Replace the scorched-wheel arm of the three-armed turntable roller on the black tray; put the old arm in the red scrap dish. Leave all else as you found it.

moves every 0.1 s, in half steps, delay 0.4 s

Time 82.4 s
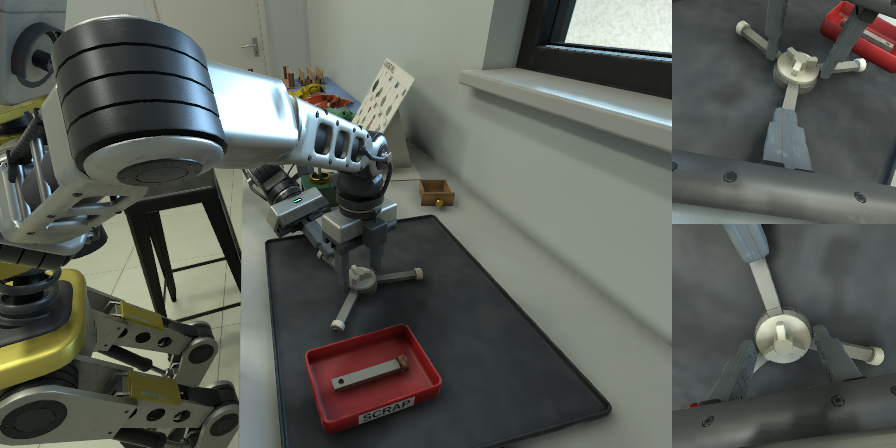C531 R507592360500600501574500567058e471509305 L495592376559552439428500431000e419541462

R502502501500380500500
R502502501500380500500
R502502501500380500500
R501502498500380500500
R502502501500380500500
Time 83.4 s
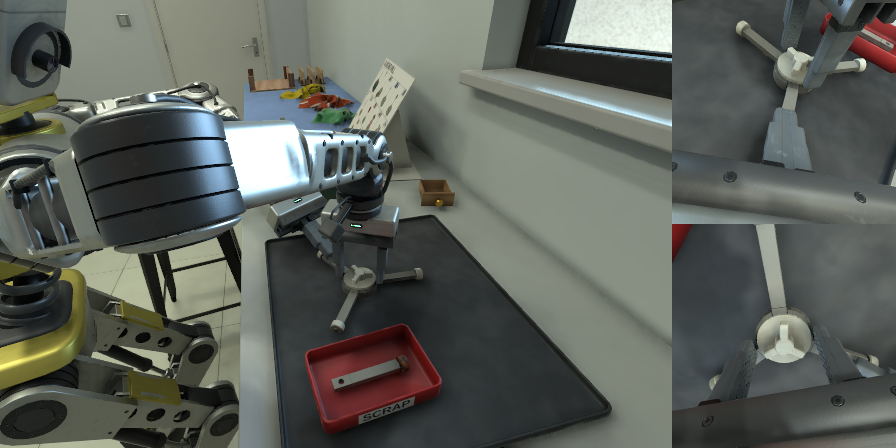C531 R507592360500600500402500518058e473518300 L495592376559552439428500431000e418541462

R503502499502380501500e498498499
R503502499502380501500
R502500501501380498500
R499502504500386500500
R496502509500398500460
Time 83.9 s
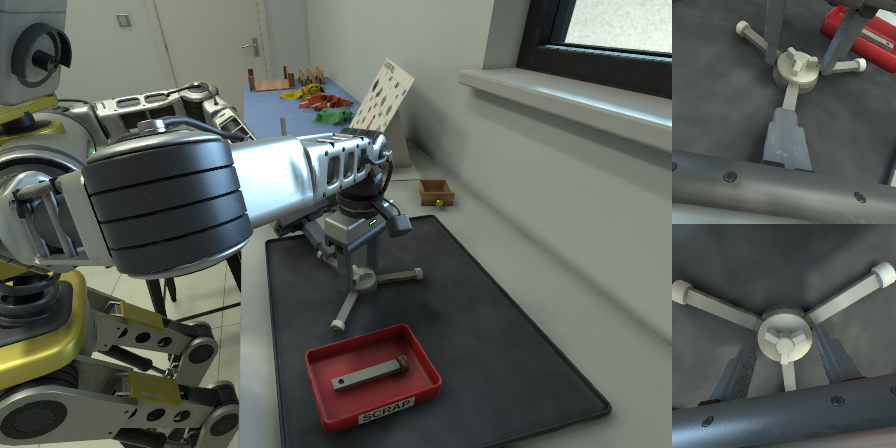C531 R507592360500600500440500420058e474522298 L495592376559552439428500431000e418541462

R497502507500436500460
R499502502500476500460
R503502499500498500468
hold
hold
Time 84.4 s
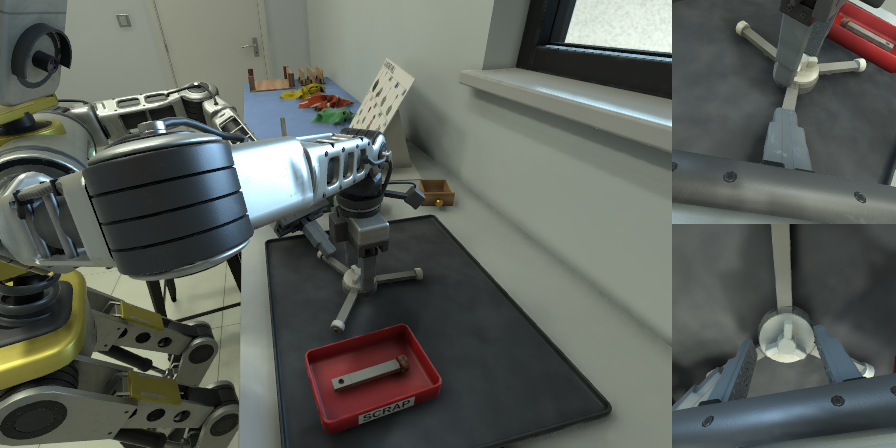C531 R507592361500600500540500408058e474522299 L495592376559552439428500431000e419541462

R503502499500500500500
R503502499500508500500
R504502500500546500500
R506502500500590500500
R506502500500610500500
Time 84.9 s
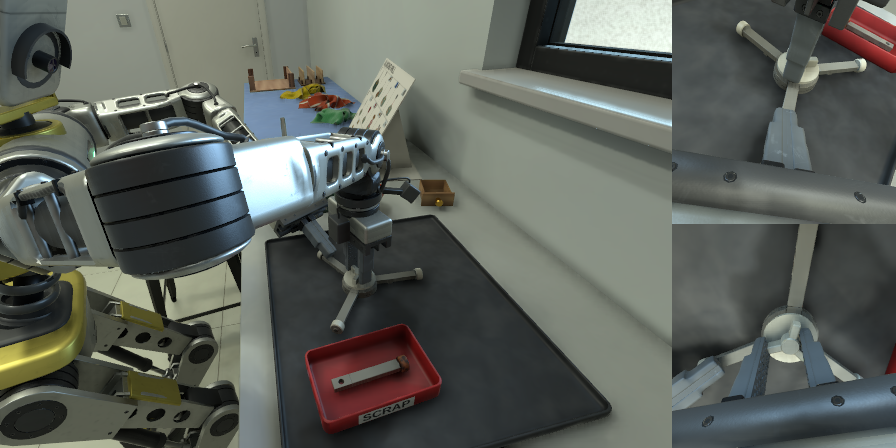C531 R507592361500600500549500413031e474522299 L495592376559552439428500431000e418541462

R507502499500614500500
R507502499499614502500e500494504
R505502498499614502500
R505502498500614500500
R503502497500614500500
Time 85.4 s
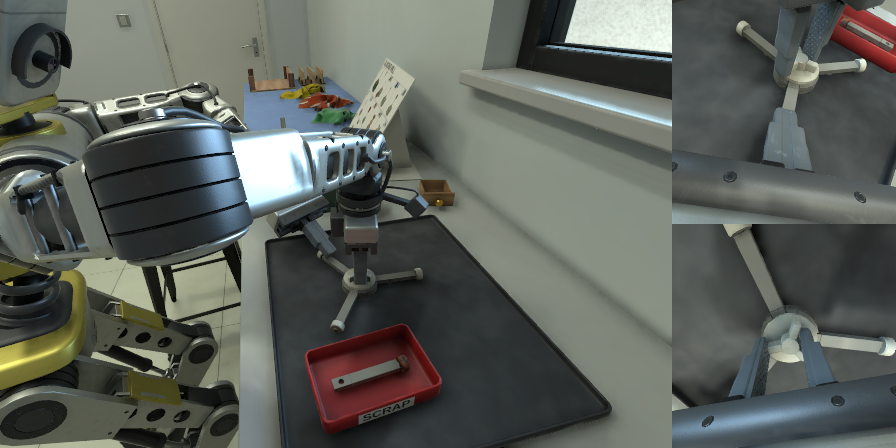C531 R508592361500600501487501401031e474520300 L495592376559552439428500431000e419541462

R503502497499614502500
R501502496501616503500
R501502496502616501500
R501502496502614501500
R499502497502614501500
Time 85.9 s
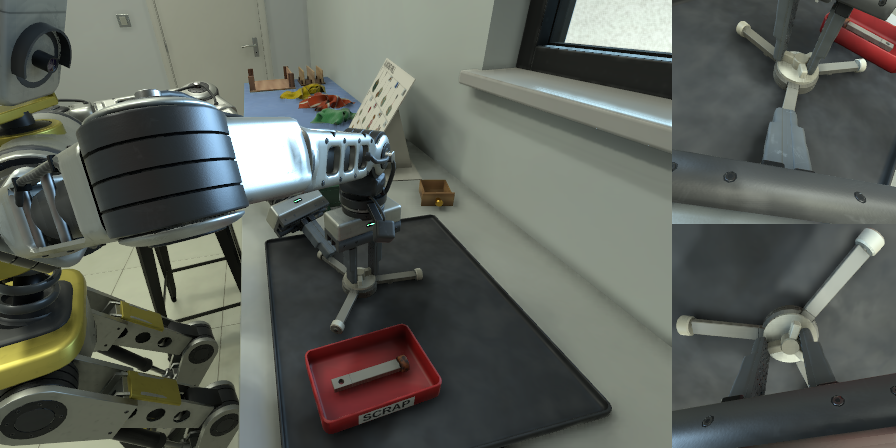C531 R509592360500600500407500462031e473517301 L495592376559552439428500431000e419541462

R499500497502614501500e495488502
R498500499502614501500
R498500499502614501500
R497500501502614501500
R497500501502616501500
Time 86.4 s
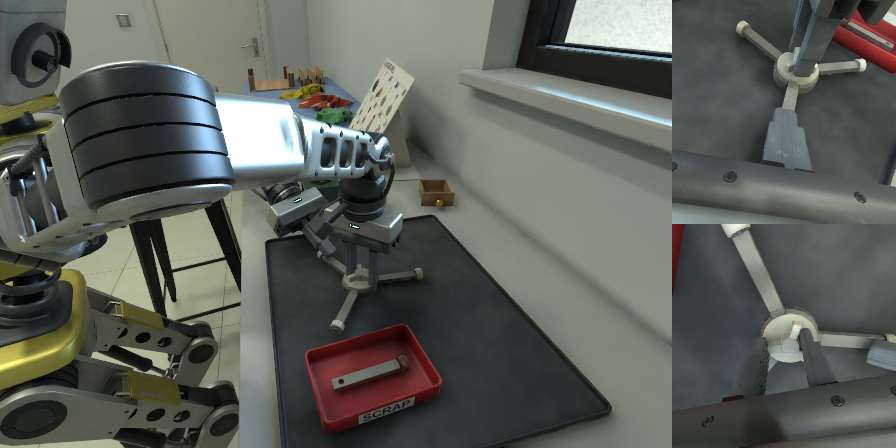C531 R508592359500600500422500563031e472513302 L495592376559552439428500431000e419541462

R497500501502616501500
R499500502502614501500
R499500504500614500500e498492506
R499500504500614500500e500498500
R500500504502614501500e500500500
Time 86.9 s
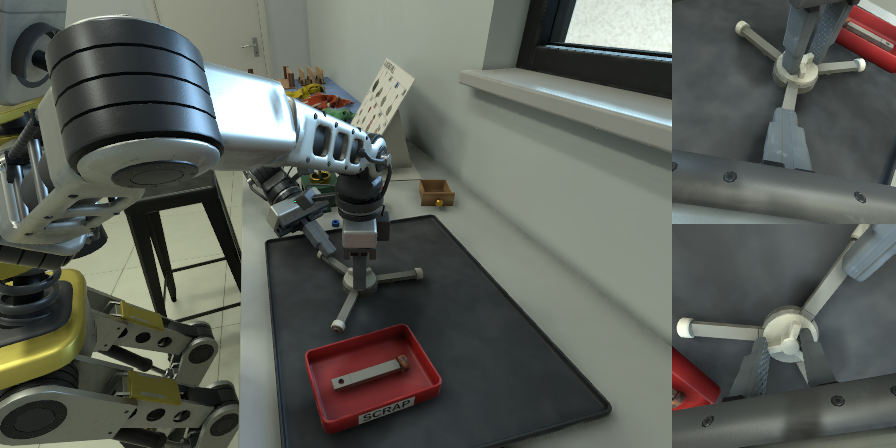C531 R507592359500600500516500599031e470508304 L495592376559552439428500431000e419541462

R500500504500610500500
R501500503500590500500
R502500501500562500527
R503500499500532500500
R503502499500512500500
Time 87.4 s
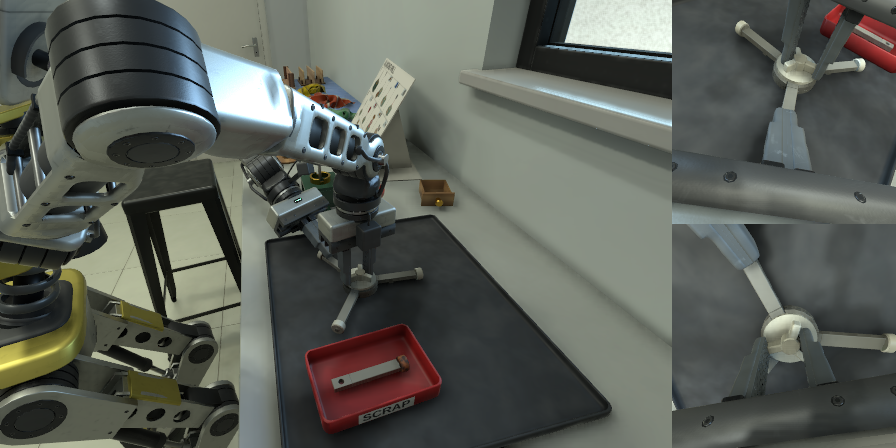C531 R506592360500600500594500535031e470505307 L495592376559552439428500431000e419541462

hold
R500502500
hold
hold
hold
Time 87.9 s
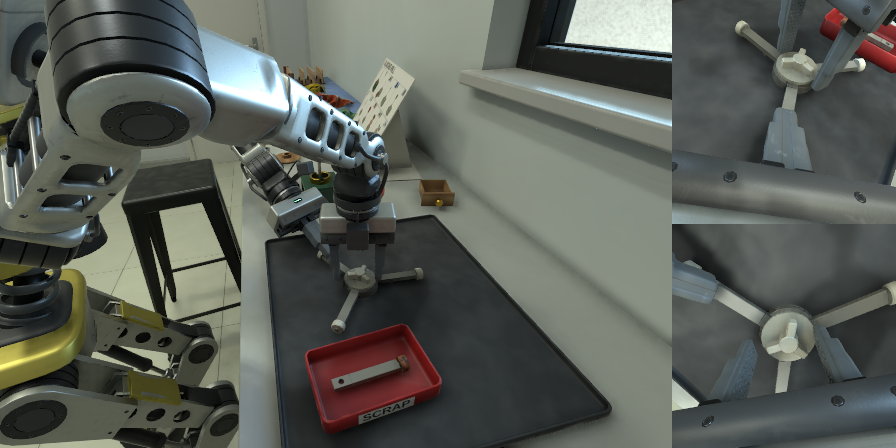C531 R506592360500600500600500496058e469503309 L495592376559552439428500431000e419541462

hold
hold
R500504500
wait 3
R507500499500450500500
R511500500500400500500
R509502499500382500500
R504502500500380500500
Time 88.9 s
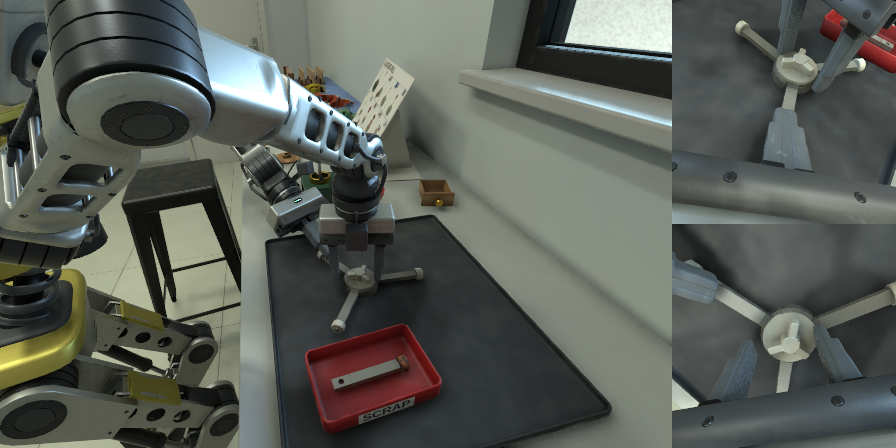C531 R506593360500600500600500496058e469503309 L495592376559552439428500431000e419541462

R502502501500380500500
R502502501500380500500
R502502501502380501500
R503502499500380500500
R502502501500380500500
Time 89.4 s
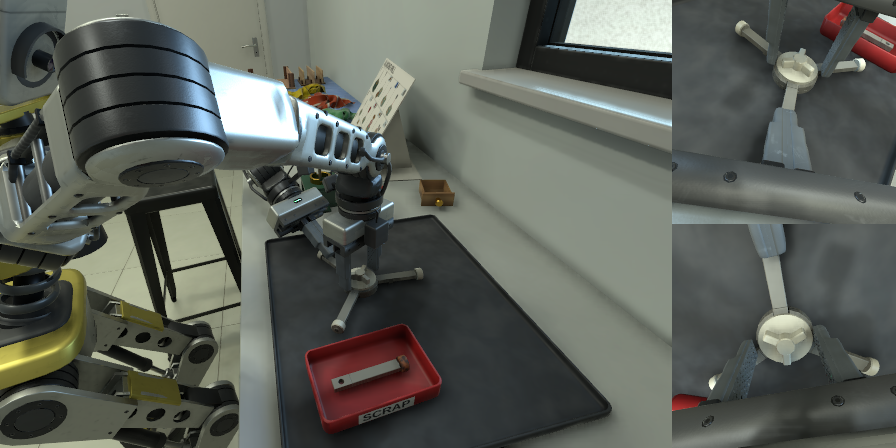C531 R507592360500600500564500577058e471508305 L495592376559552439428500431000e419541462

R502502501500380500500
R502502501500380500500
R503502499500380500500
R502500501500380500500
R500500500500380500500
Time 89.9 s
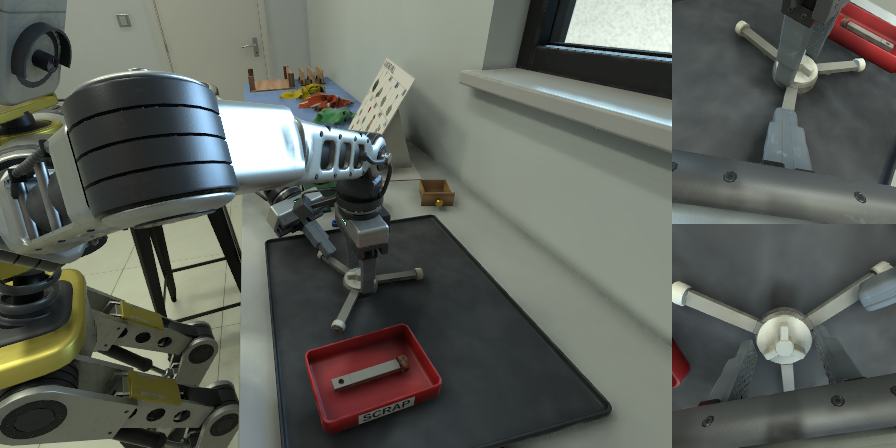C531 R507593360500600500460500592058e472514301 L495592376559552439428500431000e419541462

R500502500500378500500
R502502501500378500500
R503502499500380500500
R502502501500380500500
R502502501501380498500e503518493
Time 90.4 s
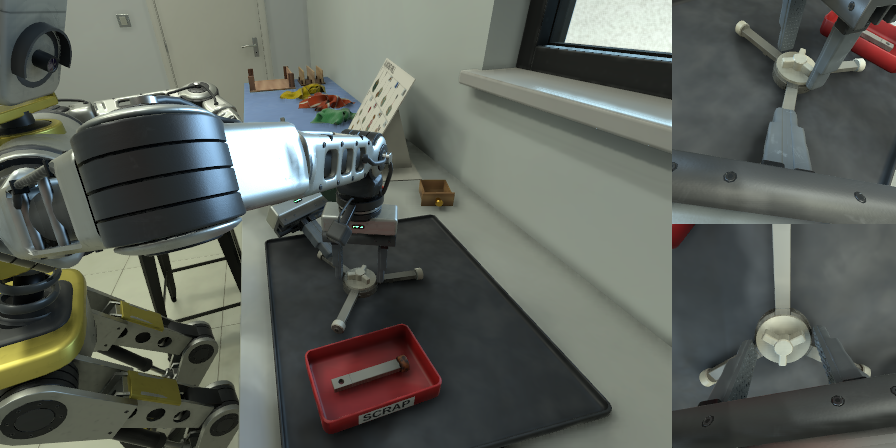C531 R507592360500600500400500505058e473518299 L495592376559552439428500431000e418541462

R502502501500380500500e501508496
R501502498500380500500
R503500499500380500500
R504502495500386500500
R507502494500398500460
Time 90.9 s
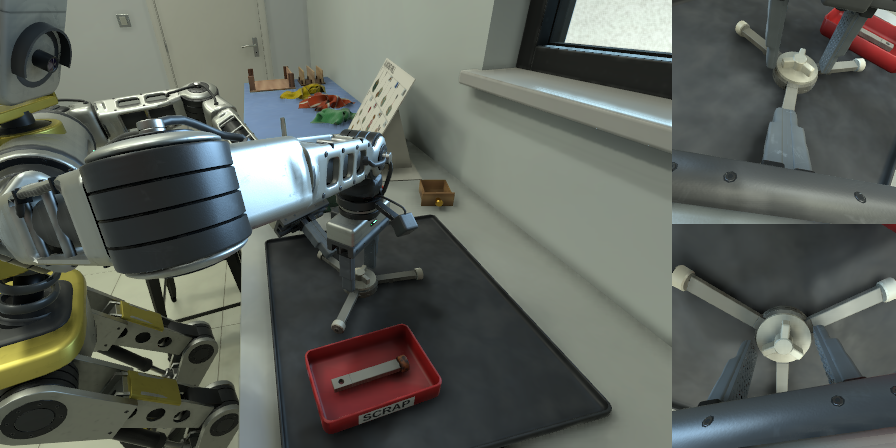C531 R507593360500600500452500412058e474521298 L495592376559552439428500430000e419541462

R504502495500436500460
R503502497500476500462
hold
hold
hold
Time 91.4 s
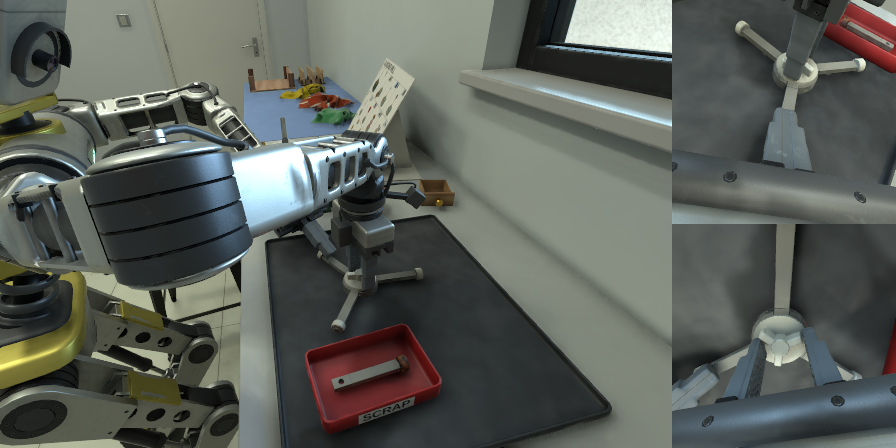C531 R508592359500600500548500412032e474523297 L495592376559552439428500431000e419541462

R498502499500550500500
R494502498500600500500
R494502500500620500500
R496502500502620501500
R495502502502620501500
R496502505499620502500
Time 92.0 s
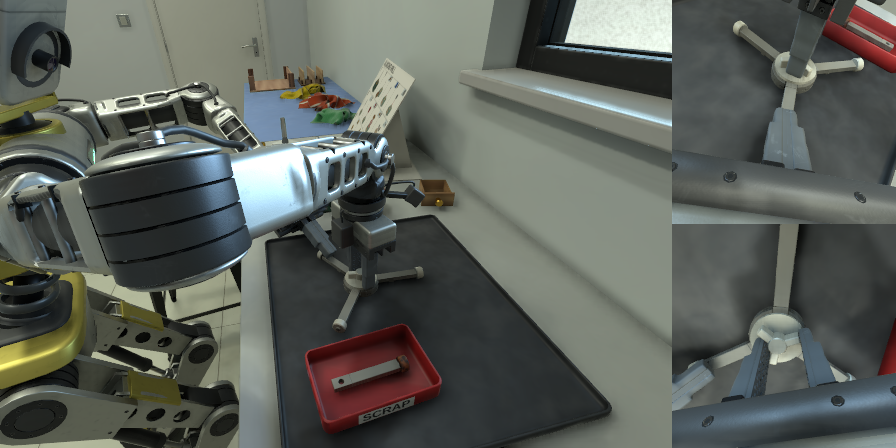C531 R508592359500600500540500408031e474523297 L495592376559552439428500430000e418541462

R498502506499620502500
R498502506500620500500
R500502506500622500500
R501502507501622503500
R503502508502620501500e500490511
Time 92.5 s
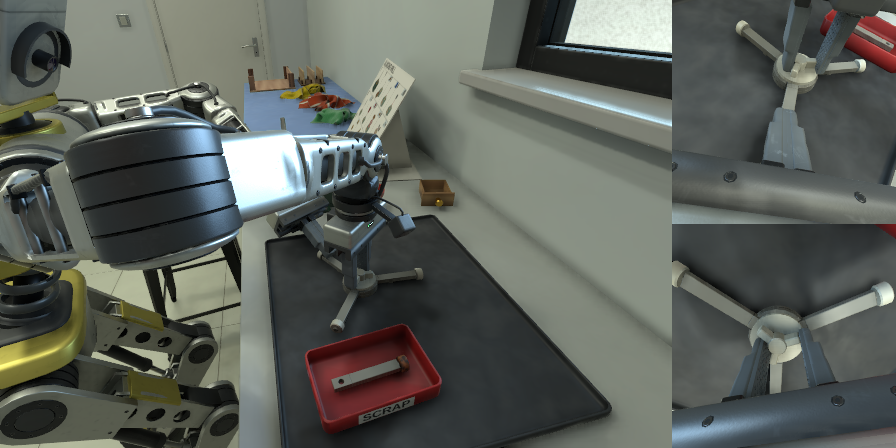C531 R506593359500600500436500423031e473519298 L495592376559552439428500431000e419541462

R503502508500620500500
R504502506502620501500
R506502507502620501500
R507502505502620501500
R507502505502618501500
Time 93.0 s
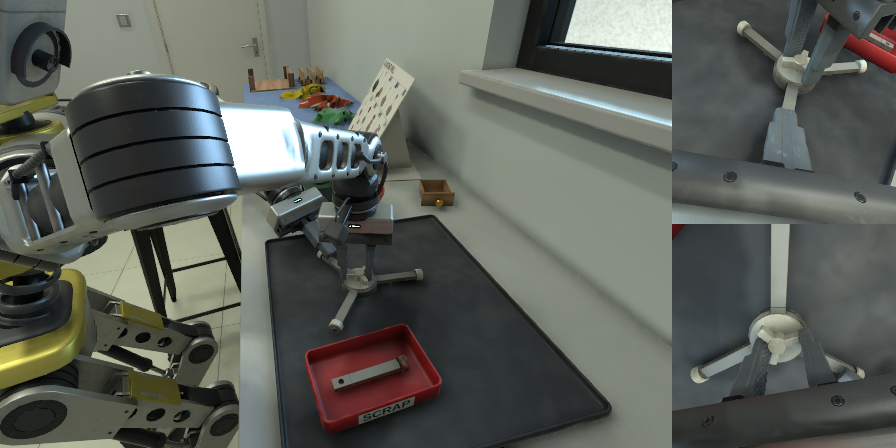C531 R506593361500600500403500524031e472514301 L495592376559552439428500431000e419541462

R507502505502608501500
R505502504502594501500
R506502502502584501500
R506502502502576501500e501500503
R506502502502562501500
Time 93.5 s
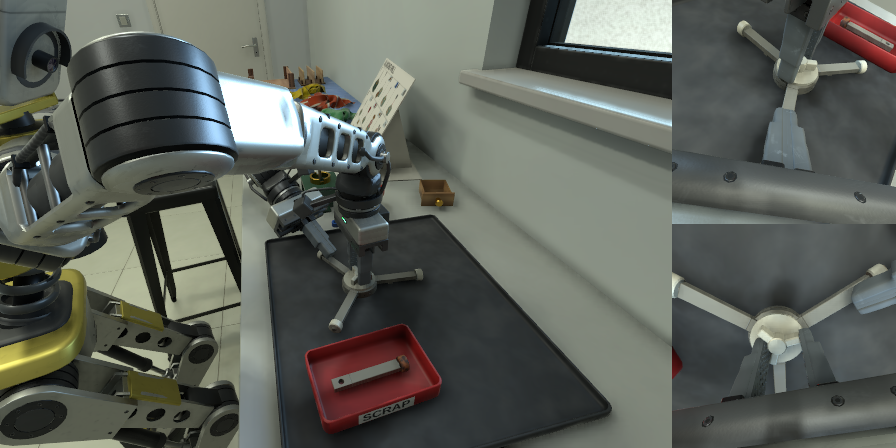C531 R507593362500600500477500597031e472509306 L495592376559552439428500431000e419541462

R503502503502544501500
R503502503502524501500
hold
hold
R503502503500502500527
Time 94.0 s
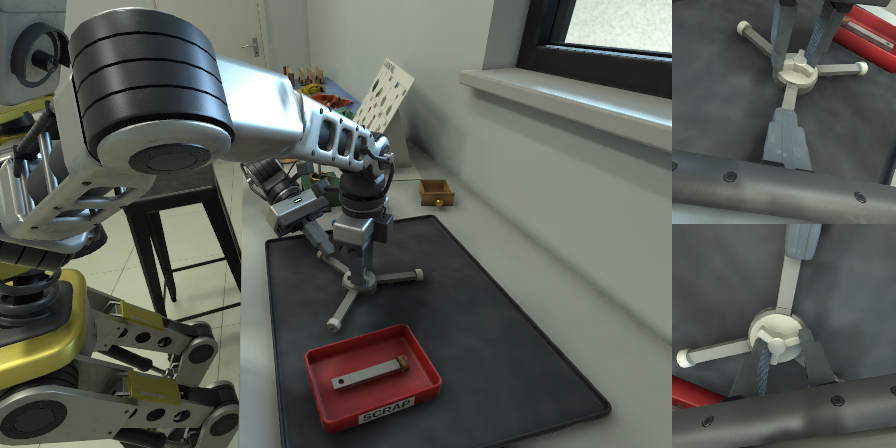C531 R508593361500600500549500587031e471507308 L495592376559552439428500431000e419541462

hold
hold
hold
R500496500 L497518501
R500470500 L497500501e504478491
